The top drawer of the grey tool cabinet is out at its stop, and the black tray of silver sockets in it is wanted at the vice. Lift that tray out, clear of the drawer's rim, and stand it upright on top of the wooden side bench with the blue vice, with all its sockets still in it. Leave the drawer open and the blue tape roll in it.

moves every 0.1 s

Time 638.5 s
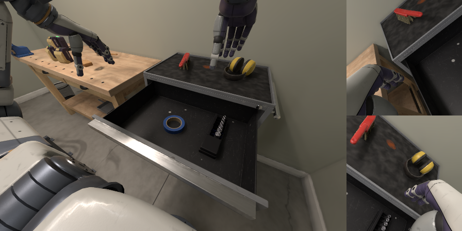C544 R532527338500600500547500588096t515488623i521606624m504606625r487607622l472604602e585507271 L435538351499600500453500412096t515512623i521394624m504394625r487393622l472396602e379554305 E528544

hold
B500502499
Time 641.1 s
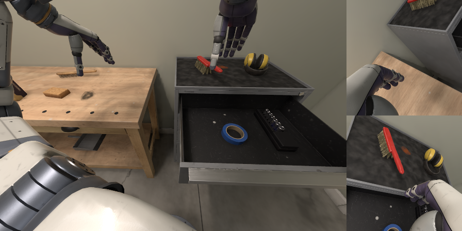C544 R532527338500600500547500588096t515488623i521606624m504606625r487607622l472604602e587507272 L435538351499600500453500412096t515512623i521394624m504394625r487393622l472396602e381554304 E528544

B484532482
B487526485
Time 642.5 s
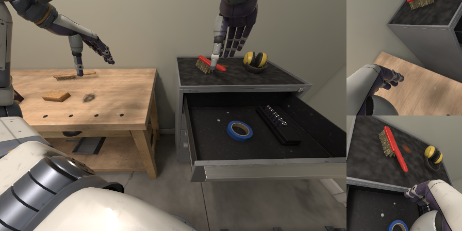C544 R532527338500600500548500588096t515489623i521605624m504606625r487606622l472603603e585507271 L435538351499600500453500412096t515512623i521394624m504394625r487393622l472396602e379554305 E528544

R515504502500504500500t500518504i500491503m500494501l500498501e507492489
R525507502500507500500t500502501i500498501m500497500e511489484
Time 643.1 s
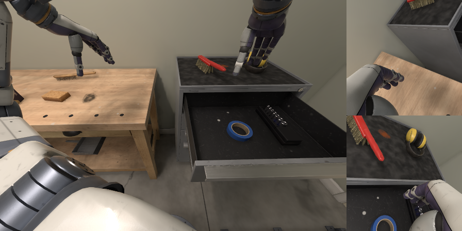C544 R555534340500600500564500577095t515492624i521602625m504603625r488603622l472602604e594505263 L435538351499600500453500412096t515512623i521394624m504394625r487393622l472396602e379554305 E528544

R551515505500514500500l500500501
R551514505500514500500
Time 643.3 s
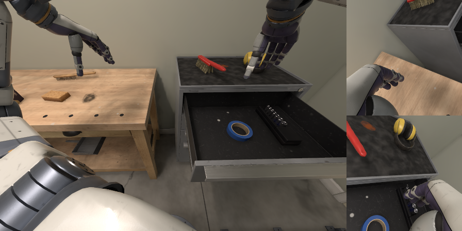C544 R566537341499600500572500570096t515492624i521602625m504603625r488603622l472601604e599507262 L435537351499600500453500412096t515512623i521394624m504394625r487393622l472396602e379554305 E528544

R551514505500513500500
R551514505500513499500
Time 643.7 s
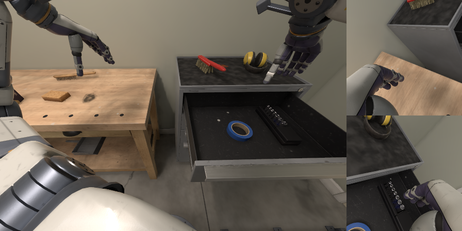C544 R587543343500600500584500554096t515492624i521602625m504603625r488603622l472600604e606512259 L435538351499600500453500412096t515512623i521394624m504394625r487393622l472396602e379554305 E528544

R551515504500514500500
R551515504500513500500
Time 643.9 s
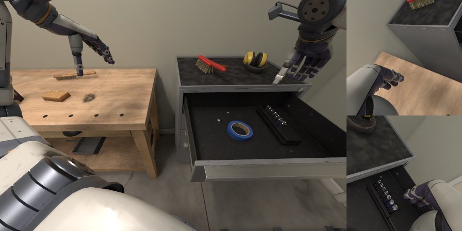C544 R598546344499600500589501545096t515492624i521602625m504603625r488603622l472600604e608514258 L435538351499600500453500412096t515512623i521394624m504394625r487393622l472396602e379554305 E528544

R551514505500513500500
R550515505500513499500
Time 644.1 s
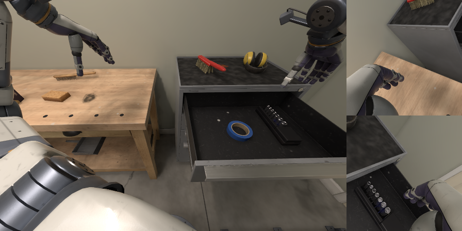C544 R609549345499600500593501537096t515492624i521602625m504603625r488603622l472600604e610517258 L435537351499600500453500412096t515512623i521394624m504394625r487393622l472396602e379554305 E528544

R550515505500513499500
R549518504500514500500
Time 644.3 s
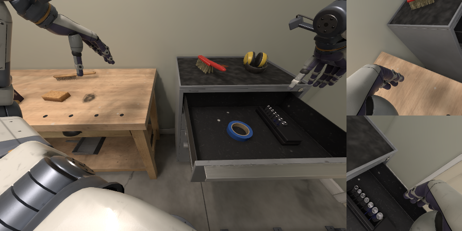C544 R620553346499600499596501527096t515492624i521602625m504603625r488603622l472600604e611519258 L435538351499600500453500412096t515512623i521394624m504394625r487393622l472396602e379554305 E528544

R546523504501515500500
R533534503501515499500
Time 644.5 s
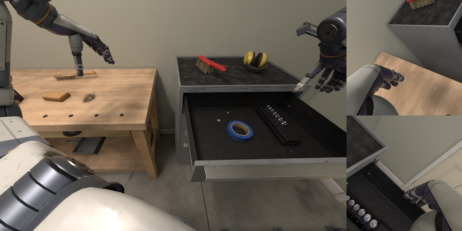C544 R629558347499600500599501516096t515492624i521602625m504603625r488603622l472600604e611522260 L435537351499600500453500412096t515512623i521394624m504394625r487393622l472396602e379554305 E528544

R520545502500515499500
R509551503500512499500
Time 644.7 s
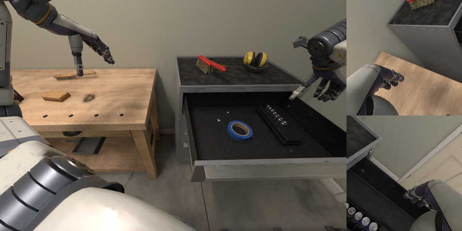C544 R632568347500600500600500506096t515492624i521602625m504603625r488603622l472600604e612527262 L435537351499600500453500412096t515512623i521394624m504394625r487393622l472396602e379554305 E528544

R503552504500510499500
R501547505500506500500
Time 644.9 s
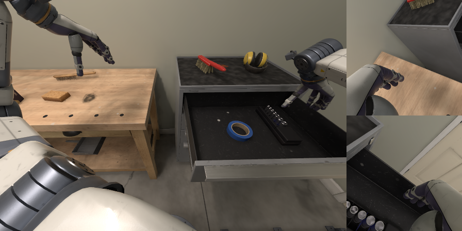C544 R633579348500600500600500500096t515492624i521602625m504603625r488603622l472600604e612532264 L435537351499600500453500412096t515512623i521394624m504394625r487393622l472396602e379554305 E528544

R501542505
R501532504
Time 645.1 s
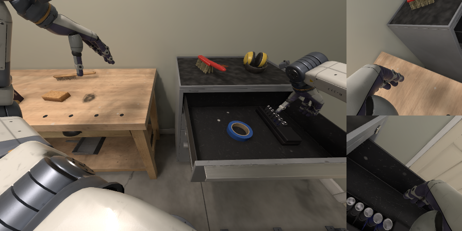C544 R633588349499600500600501499096t515492624i521602625m504603625r488603622l472600604e612536266 L435538351499600500453500412096t515512623i521394624m504394625r487393622l472396602e379554305 E528544

R500523503
R500512502
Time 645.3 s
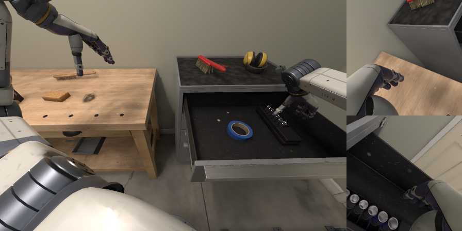C544 R633592350500600500600500499096t515492624i521602625m504603625r488603622l472600604e612539266 L435537351499600500453500412096t515512623i521394624m504394625r487393622l472396602e379554305 E528544

hold
hold
hold
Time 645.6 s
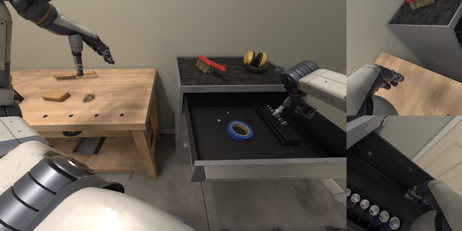C544 R633592350500600500600500499096t515492624i521602625m504603625r488603622l472600604e612539267 L435538351499600500453500412096t515512623i521394624m504394625r487393622l472396602e379554305 E528544

R501508503504500500500
R502518507507500500500
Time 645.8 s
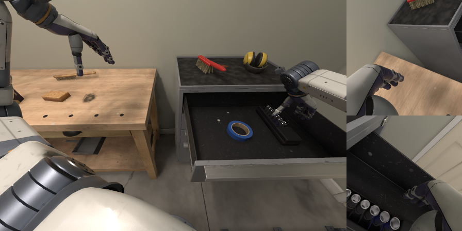C544 R633593351500600502600500499096t515492624i521602625m504603625r488603622l472600604e612540266 L435538351499600500453500412096t515512623i521394624m504394625r487393622l472396602e380554305 E528544

R502528508508500500500
R501532507508500500500
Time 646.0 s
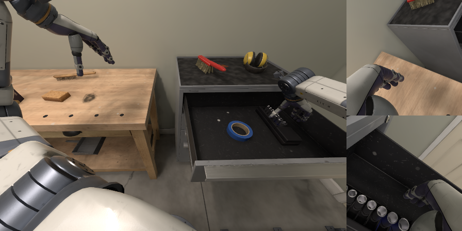C544 R634597352500600506600500499096t515492624i521602625m504603625r487603622l472600604e614543266 L435537351499600500453500412096t515512623i521394624m504394625r487393622l472396602e379554305 E528544

R499531503
R500524501
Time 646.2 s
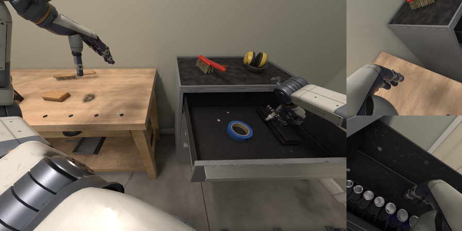C544 R634606353500599512600501499096t515492624i521602625m504603625r487603622l472600604e614546265 L435537351499600500453500412096t515512623i521394624m504394625r487393622l472396602e379554305 E528544

R500519500
R500516500
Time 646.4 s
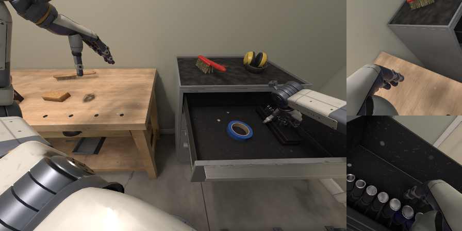C544 R634610354500599512600501499096t515492624i521602625m504603625r487603622l472600604e614548266 L435538351499600500453500412096t515512623i521394624m504394625r487393622l472396602e379554305 E528544

R500510500
hold
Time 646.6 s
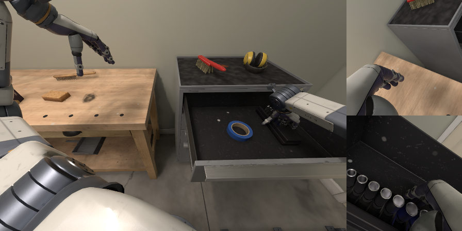C544 R634613354500599512600500499096t515492624i521602625m504603625r487603622l472600604e614550266 L435538351499600500453500412096t515512623i521394624m504394625r487393622l472396602e379554305 E528544

hold
hold
Rt500505500i500497500m500495500r500495500l500496502
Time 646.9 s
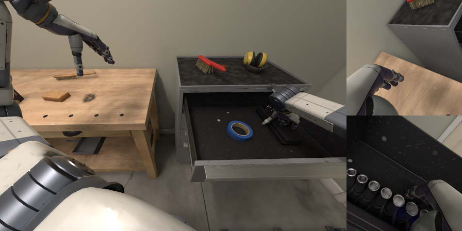C544 R634613354500599512600500499096t515492624i521602625m504603625r487603622l472600605e614550266 L435538351499600500453500412096t515512623i521394624m504394625r487393622l472396602e379554305 E528544

hold
Rt500505500i500496500m500495500r500495500l500496502
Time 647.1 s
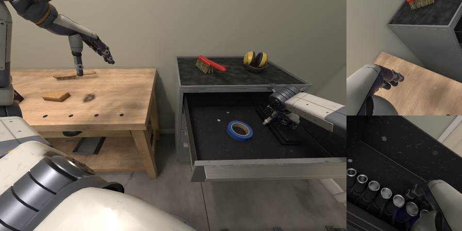C544 R634613354500599512600500499087t515496624i521599626m504598625r488598622l472597606e614550266 L435538351499600500453500412096t515512623i521394624m504394625r487393622l472396602e379554305 E528544

Rt500504500i500496500m500495500r500495500l500496502
Rt500505500i500496500m500495500r500495500l500499500
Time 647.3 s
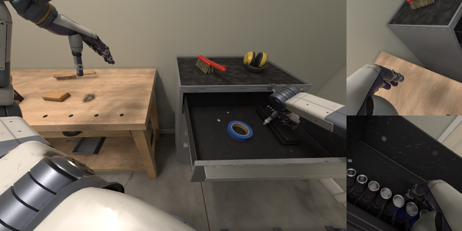C544 R634612353500599512600500499083t515498624i521596626m504596625r488595622l472595607e614550266 L435537351499600500453500412096t515512623i521394624m504394625r487393622l472396602e379554305 E528544

Rt500505500i500496500m500495500r500495500l500501500
Rt500505500i500497500m500495500r500495500
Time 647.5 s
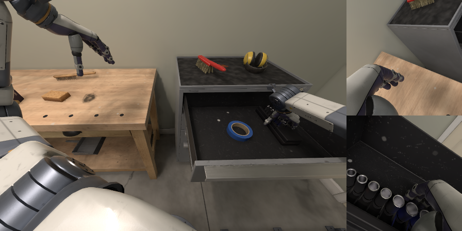C544 R634612354500599512600501499076t515502624i521594626m504593625r488592622l472596606e614550266 L435538351499600500453500412096t515512623i521394624m504394625r487393622l472396602e379554305 E528544

Rt500505500i500496500m500495500r500495500
Rt500505500i500496500m500495500r500495500l500503499
Rt500499500m499500500r499500500
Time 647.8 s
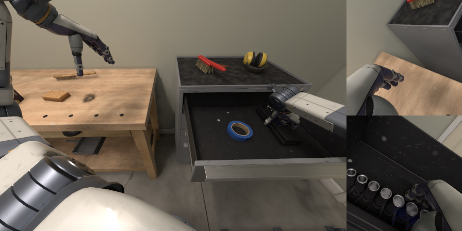C544 R634613354500599512600500499072t515503624i521591626m504590625r488590622l472598606e614550266 L435537351499600500453500412096t515512623i521394624m504394625r487393622l472396602e379554305 E528544

Rt500499500i500496500m500501500r500501500
Rt500516500i500494500m500496500r500498500l500499501
Rt502534496i500486500m500491499r501496500l500498501
Rt503546491i499477499m500487499r500494500
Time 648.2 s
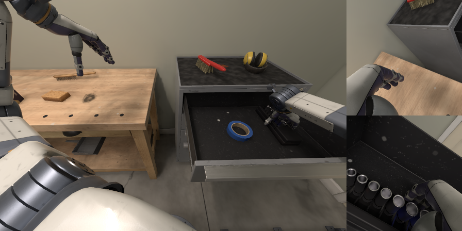C544 R634613354500599512600501499070t515505624i521590625m504590625r487590622l472598606e614550266 L435538351499600500453500412096t515512623i521394624m504394625r487393622l472396602e379554305 E528544

R500496499m500487498r500493500
R501489498t503544490i499475498m501485498l500498501
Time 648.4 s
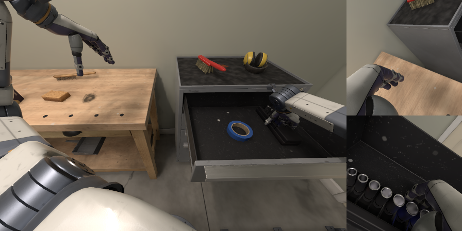C544 R634612353500599512600501499069t516506625i520590626m503590625r487590622l472597606e614549266 L435538351499600500453500412096t515512623i521394624m504394625r487393622l472396602e379554305 E528544

R501480495i500474498
R500472489l500498501
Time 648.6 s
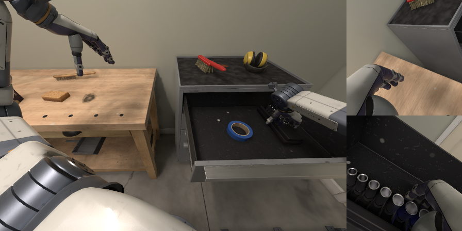C544 R634609352499599511600501499069t517507625i520590626m504590625r487590622l472596607e615548264 L435538351499600500453499412096t515512623i521394624m504394625r487393622l472396602e379554305 E528544

R499464484t501544490m501484498r501493500l500498501
R500459483
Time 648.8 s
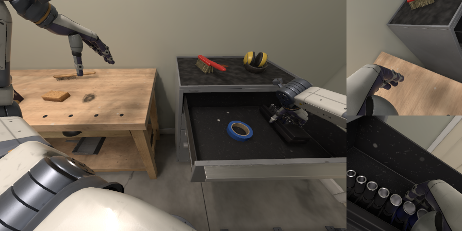C544 R634603349500599512600500499069t517506625i521590626m504590625r487589622l472595607e617544261 L435537351499600500453500412096t515512623i521394624m504394625r487393622l472396602e379554305 E528544

R500454485
R500451490
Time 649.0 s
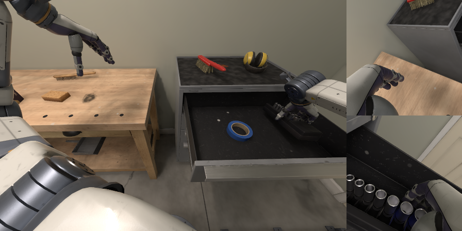C544 R634594346500599512600501499069t517506625i521590626m504589625r488589622l472595607e619539258 L435537351499600500453500412096t515512623i521394624m504394625r487393622l472396602e379554305 E528544

R500448495
R499447498t500544490m500486498l500498501
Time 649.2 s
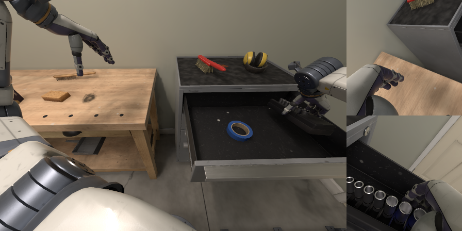C544 R634583345500599512600501499069t517506625i521590626m504589625r488589622l473595607e619535256 L435537351499600500453500412096t515512623i521394624m504394625r487393622l472396602e379554305 E528544

R494446496
R487449491
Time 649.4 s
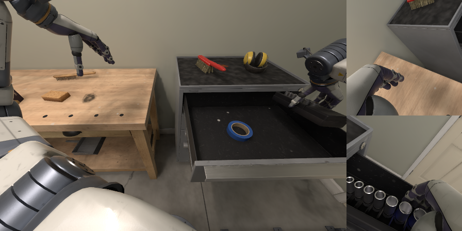C544 R633572344499599512600501499069t517506625i521590626m504589625r487589622l473594607e618530256 L435538351499600500453500412096t515512623i521394624m504394625r487393622l472396602e379554305 E528544

R477460483
R467474476
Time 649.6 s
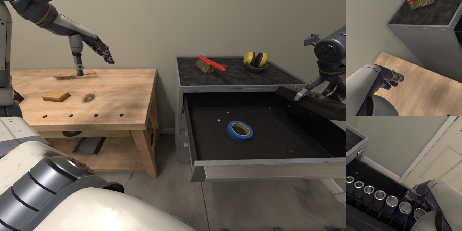C544 R629563341500599512600501499069t517506625i521590626m504589625r487589622l473594607e618525254 L435538351499600500453500412096t515512623i521394624m504394625r487393622l472396602e379554305 E528544

R460486471e504485483
R458494469t499544490e501478481
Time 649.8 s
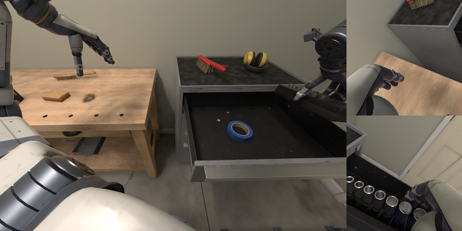C544 R621560335500599512600500499069t517506625i521590626m504589625r487589622l473594607e618522250 L435537351499600500453500412096t515512623i521394624m504394625r487393622l472396602e379554305 E528544

R460498470e497473482
R464499473500500500500e495476486
